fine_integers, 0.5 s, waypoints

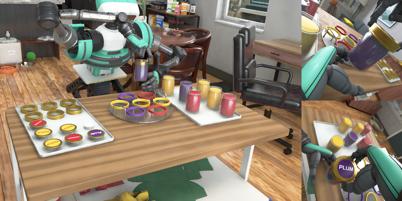R 424 -31 176, 1 0 -100, 84 55 1, 59, tips 16 11 125, 23 88 125, 5 82 125, -10 43 56, -22 42 51. L 407 -16 57, -18 -95 -24, -98 19 -2, 82, tips 15 2 125, 21 -96 125, 4 -96 125, -13 -96 122, -27 -93 108. Base. Camera 1612 -965 580, -71 60 -37, 63 77 6
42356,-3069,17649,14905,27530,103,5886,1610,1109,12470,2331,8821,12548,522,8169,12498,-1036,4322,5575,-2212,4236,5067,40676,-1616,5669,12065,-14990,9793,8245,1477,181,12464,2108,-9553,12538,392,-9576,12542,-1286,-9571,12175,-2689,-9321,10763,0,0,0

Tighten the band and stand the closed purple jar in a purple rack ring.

51099,-11011,17576,21701,22727,22,4386,1597,3308,12170,2126,7216,12469,477,7558,12425,-1051,4350,5568,-2169,4236,5056,40842,-1866,5978,12183,-14880,9769,8263,1466,182,12460,2100,-9612,12580,396,-9535,12542,-1293,-9592,12173,-2769,-9681,10593,4,-3,-1
